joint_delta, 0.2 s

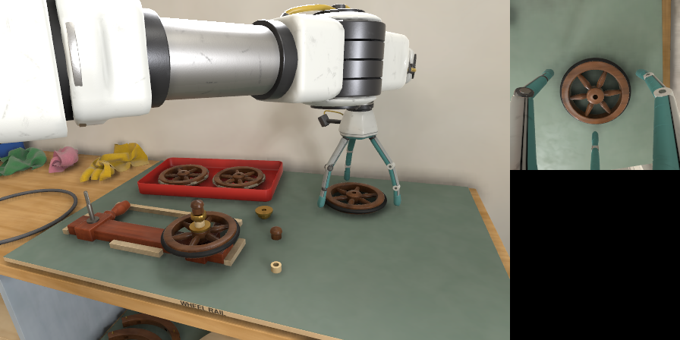R joints 85 41 -92 35 -89 83 -143, 696 -437 39, 0 0 -100, 73 -69 0, 175, tips 0 -97 199, 84 48 200, -83 49 199. Torso joints 376. Base. Camera -73 -492 415, 86 34 -38, 35 -94 -6

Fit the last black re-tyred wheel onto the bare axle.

R492498501496501492498500t500500500i500500500m501500500 B500500500
